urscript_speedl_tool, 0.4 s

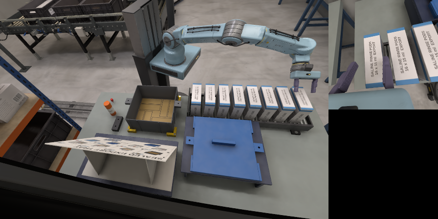R 576 614 513, -14 62 -77, -99 -2 16, 61. Base. Camera 813, -9 80 59, 99 12 0

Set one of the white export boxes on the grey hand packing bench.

speedl(in_tool([-0.006, -0.007, 0.058, 0.00, 0.00, 0.00]), a=5)
rq_move(38)
set_base([0.000, 0.000, 0.000])
